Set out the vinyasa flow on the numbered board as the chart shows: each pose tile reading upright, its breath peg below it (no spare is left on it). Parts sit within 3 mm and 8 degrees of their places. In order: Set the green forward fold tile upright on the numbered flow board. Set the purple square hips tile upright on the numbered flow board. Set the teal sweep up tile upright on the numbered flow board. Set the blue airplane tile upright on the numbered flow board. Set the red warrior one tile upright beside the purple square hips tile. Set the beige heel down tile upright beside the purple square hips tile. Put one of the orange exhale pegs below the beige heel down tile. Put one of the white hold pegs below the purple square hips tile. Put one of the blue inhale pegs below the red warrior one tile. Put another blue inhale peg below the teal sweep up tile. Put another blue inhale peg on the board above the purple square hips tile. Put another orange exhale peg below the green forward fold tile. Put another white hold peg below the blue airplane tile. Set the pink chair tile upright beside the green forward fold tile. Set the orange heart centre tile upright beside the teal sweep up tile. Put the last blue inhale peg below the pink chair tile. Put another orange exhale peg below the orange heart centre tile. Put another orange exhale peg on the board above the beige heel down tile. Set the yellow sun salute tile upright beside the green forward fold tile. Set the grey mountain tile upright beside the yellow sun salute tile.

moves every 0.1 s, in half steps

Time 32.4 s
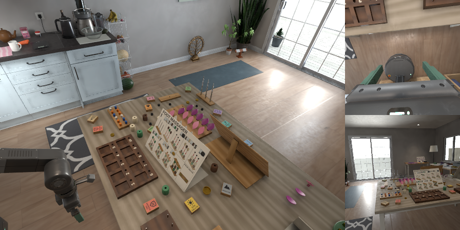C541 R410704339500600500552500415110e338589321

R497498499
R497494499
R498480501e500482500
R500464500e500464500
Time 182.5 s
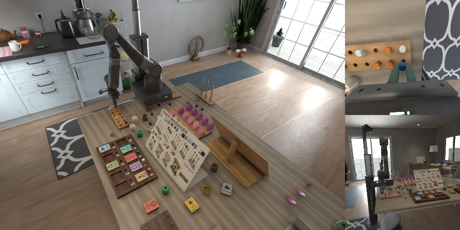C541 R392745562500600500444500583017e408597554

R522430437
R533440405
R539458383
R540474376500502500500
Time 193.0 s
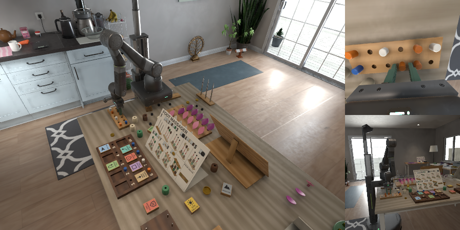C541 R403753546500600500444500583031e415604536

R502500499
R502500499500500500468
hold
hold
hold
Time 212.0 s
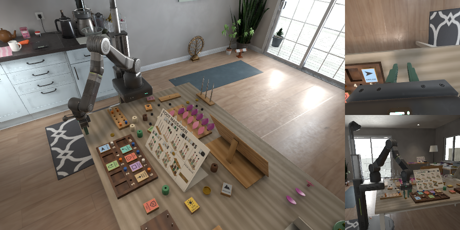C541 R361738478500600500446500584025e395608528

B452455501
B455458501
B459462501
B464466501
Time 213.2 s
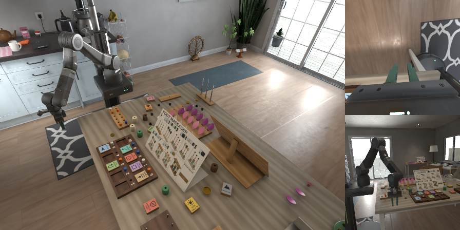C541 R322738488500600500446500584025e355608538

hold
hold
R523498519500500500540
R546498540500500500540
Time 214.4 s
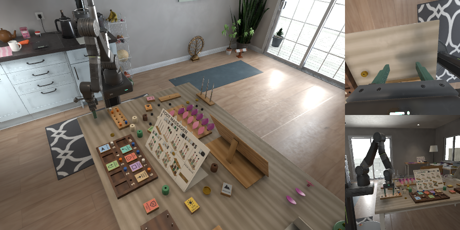C541 R366738525499600500451500587072e380592550

R605500588499506498500
R605500588502506499500
R605500588502506499500
R605500588499506498500
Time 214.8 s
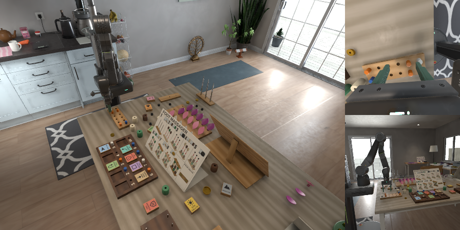C541 R389738544499600500455500590072e399589557

R605500588499506498500
R607498587502506499500
R607498587502506499500
R607500587499506498500
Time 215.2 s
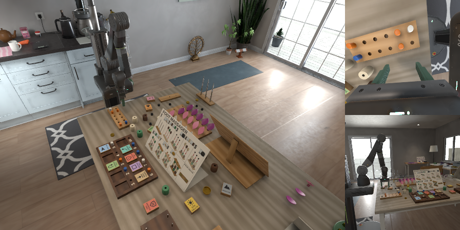C541 R411738562499600500459500591072e421588571

R607500587499506498500
R607500587
R606502590502506499500
R608504589502506499500
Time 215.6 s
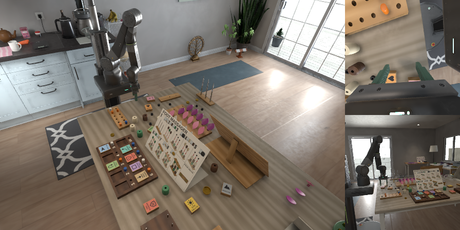C541 R433738581499600500463500593072e438588594

R607508587501506497500
R606514585501504497500
R597526578
R584538566502502499500
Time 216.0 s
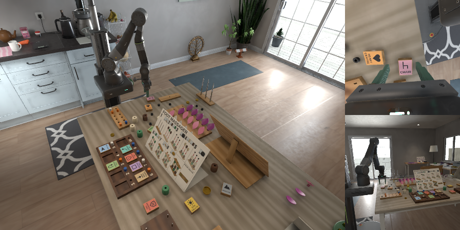C541 R454742598500600500466500594072e447592613

R555546541
R524546518
R506534504
R502518499
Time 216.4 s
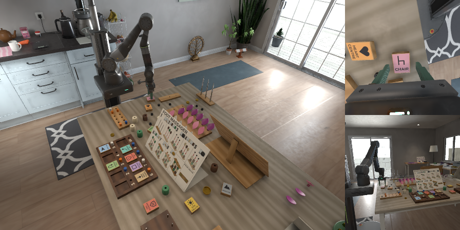C541 R460750602500600500466500594072e457600618

R500506500
hold
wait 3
R497500499
R497500497
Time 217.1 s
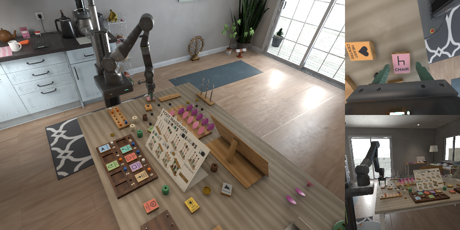C541 R460751602500600500466500594072e458601618

R497500497
hold
hold
R499516496500502500494
R500530496500504500500
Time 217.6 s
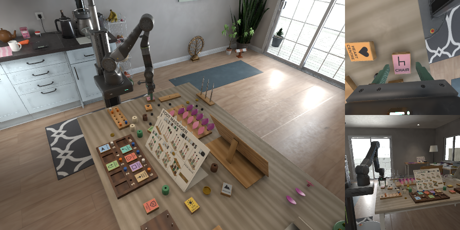C541 R459752602500600500467500594072e459603618

R500530496
R499520498
R497510499
hold
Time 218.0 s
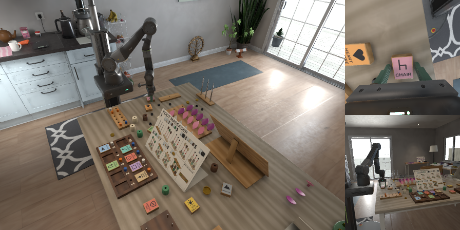C541 R460757601500600500468500595066e464608617

hold
R498500501500500500476
hold
hold
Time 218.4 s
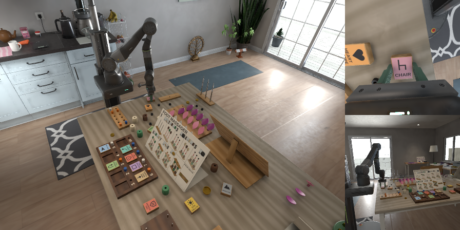C541 R460757601500600500468500595053e464608617

hold
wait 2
R499478498
R499454496
R492428480
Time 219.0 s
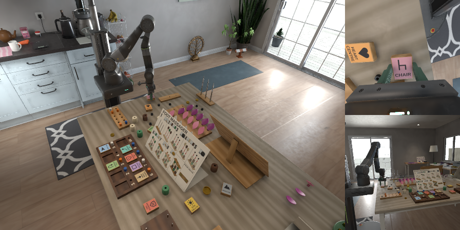C541 R460751601500600500468500595053e459603617

R483414457
R473422425500498500500
R466440397
R462462380498496501500
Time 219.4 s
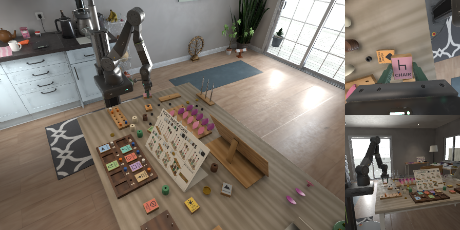C541 R454736583500600501467499594053e442589605

R457478373498494501500
R456492371498494501500
R456498371498494501500
R456500371498494501500
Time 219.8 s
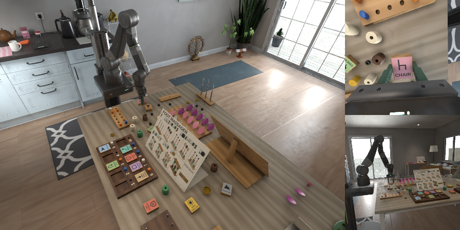C541 R445734556500600500462500593053e433588586

R456500371498494501500
R458500370498494501500
R458500370498492501500
R456502371500492500500
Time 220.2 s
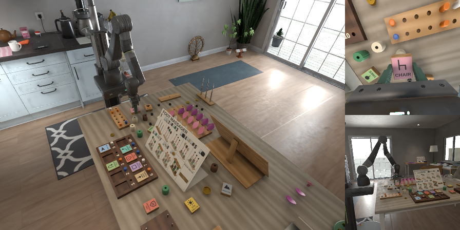C541 R436734529500600500458500591053e425591569

R456502371500494500500
R458500370498494501500
R459500372498494501500
R457500373498494501500
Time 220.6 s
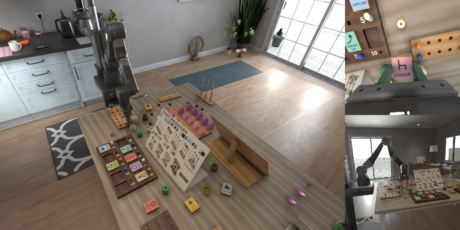C541 R427734501500600501454500589053e418598554

R457500373498494501500
R459500372498494501500
R459500374498494501500
R458500375498494501500
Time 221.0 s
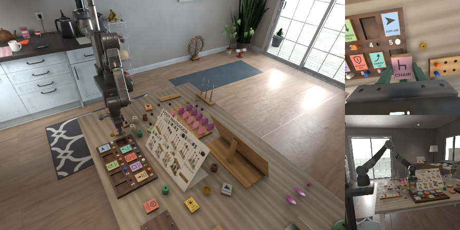C541 R418734473500600500450500586053e412608540

R458502375500494500500
R459510374499494498500
R462518380
R467532399498498501500
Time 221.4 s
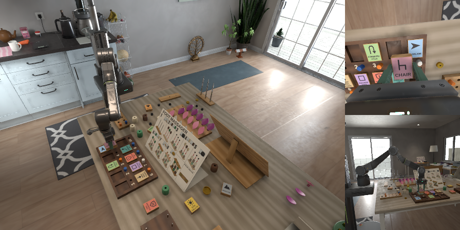C541 R409737447500600501447499585053e406625526

R475542424
R488546459
R497540486
R501526502
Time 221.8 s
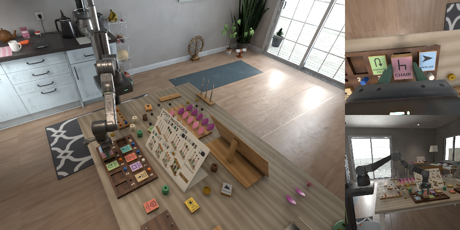C541 R407747439500600500446500584053e404640518

R501514504
hold
hold
R501496502
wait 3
R501498504
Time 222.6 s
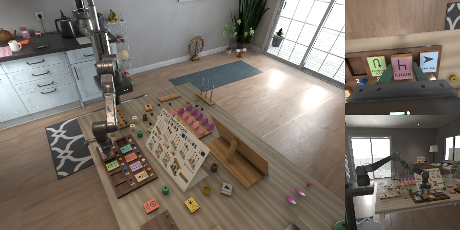C541 R407748439500600500446500584053e405641518

R502496506
hold
hold
hold
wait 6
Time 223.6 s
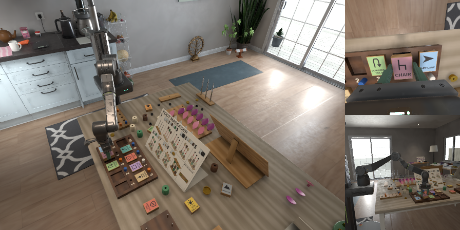C541 R407748439500600500446500584053e405640518

R501502502
R501508502
R501510502
R501508502
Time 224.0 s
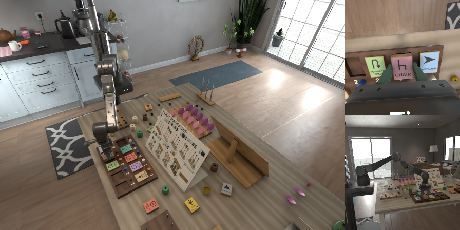C541 R407750439500600500446500584053e405642518

R501508502
R501508502
R501508502
R501508504
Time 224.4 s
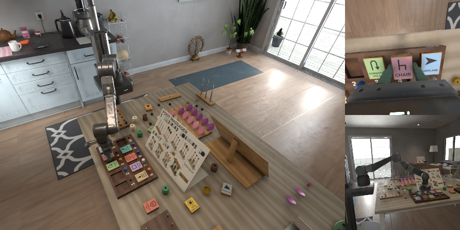C541 R407752439500600500446500584053e405643517

R501510504
R501514502
R499510503
R499508503
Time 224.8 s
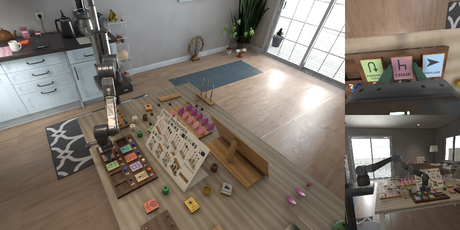C541 R407755439500600500446500584053e405645517

R501506502
hold
R501498502
hold
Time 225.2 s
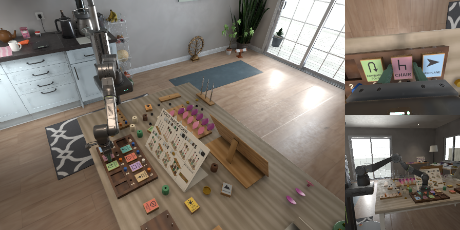C541 R407755439500600500446500584053e405645517

hold
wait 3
R501498502498500501510
R501498502498500501508
R501498502500500500500
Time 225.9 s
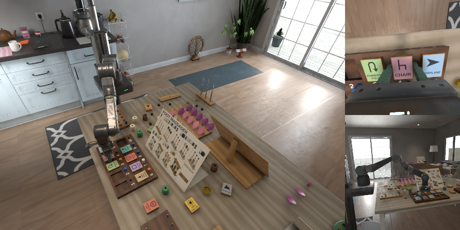C541 R407755439500600500446500584063e405645517

hold
R499490503
R500474504
R505454513
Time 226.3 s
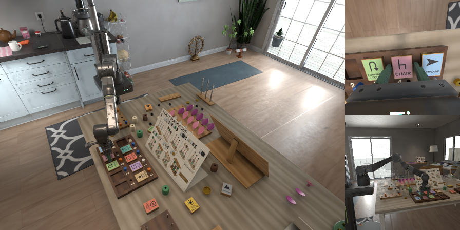C541 R407753439500600500446500584061e405643517

R511438528
R522436556500496500511
R535448589500488500500
R544466614500478500500
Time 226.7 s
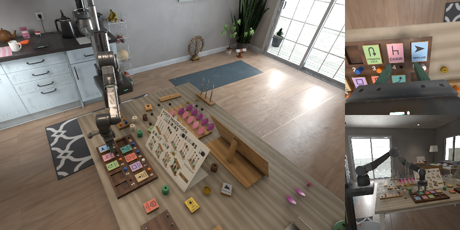C541 R411741450500600500443500582066e407627525

R546478624500468500500
R547488626500462500500
R547494626500460500500
R546498624503460501500
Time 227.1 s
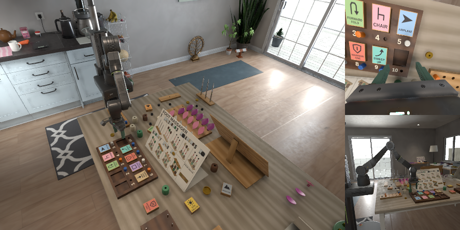C541 R421738477500600499424501565072e413610539

R546498624503458501500
R548500623502458499500
R546498624500460500500
R546498624500460500500
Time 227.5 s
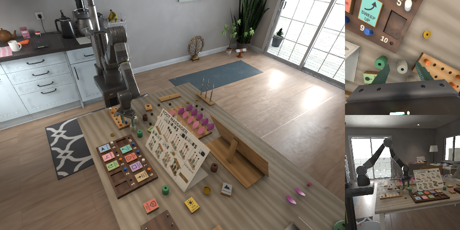C541 R431738503500600499408500539072e421601552

R547498626502458499500
R546500624502458499500
R546500624502460499500
R546500624500460500500
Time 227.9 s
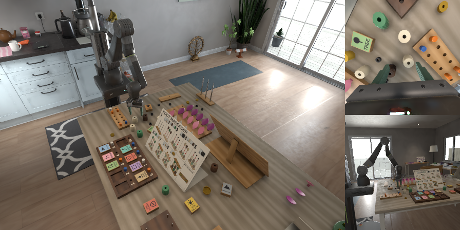C541 R442738529500600499400500509072e429595566

R546502624500460500500
R545506622502460499500
R545510622502462499500
R542520612502470499500
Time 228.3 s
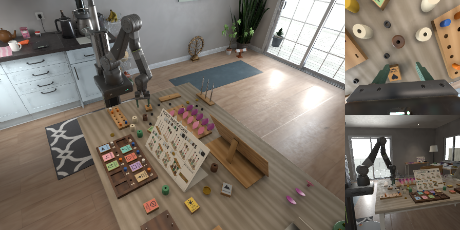C541 R452739555500600499402500479072e439593582

R537534599502480499500
R528544571
R515546537500498500500
R503538512
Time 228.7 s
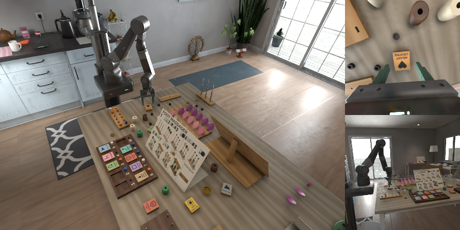C541 R458748571500600499405499470072e451599591

R498524501502500499500
R499510498
hold
hold
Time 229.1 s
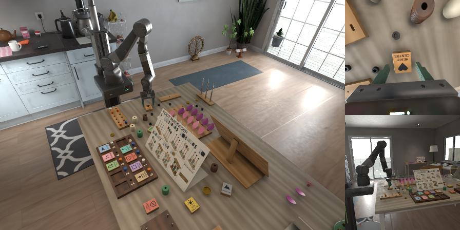C541 R458751571500600500405500470072e454602590

hold
hold
R496500500
R495500498
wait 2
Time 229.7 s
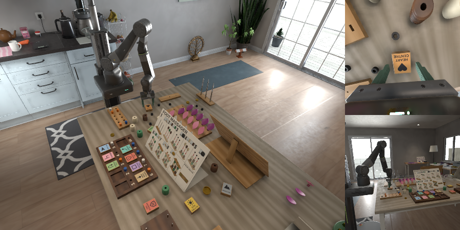C541 R458751571500600500405500470072e454602590

hold
R498514501500500500494
R497528499
R499530498
R499520498
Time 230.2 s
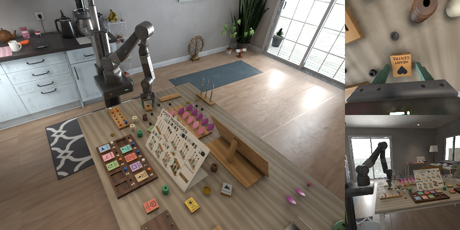C541 R458756570500600500405500470066e457606588

R498510501
hold
hold
R498498501500500500476
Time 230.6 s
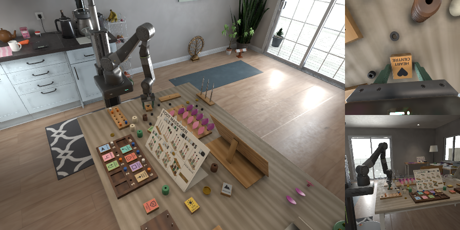C541 R458757571500600500405500470066e458608588

hold
hold
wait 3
R497478499
R497454497
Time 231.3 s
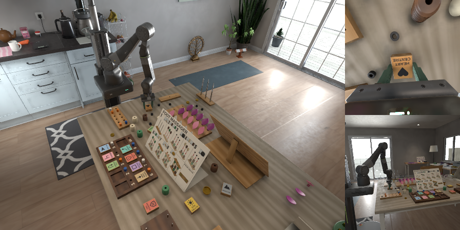C541 R458756570499600500405499470053e457606588

R490428480499498498500
R481414458499492498500
R470422428500472500500
R462440403500452500500
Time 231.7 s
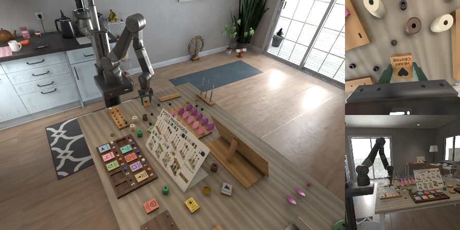C541 R454740562500600500408500461053e441593586

R459462389500440500500
R457478386498432501500
R457490386499430503500
R457496386499430503500
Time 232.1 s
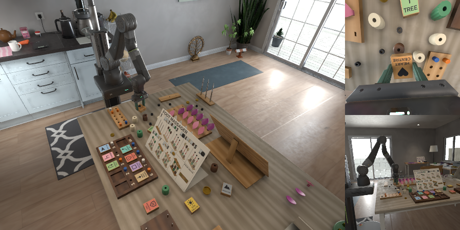C541 R446734538500600500436501423053e430591573

R457500386498428501500
R457502386498428501500
R456500386498430501500
R456500386498430501500
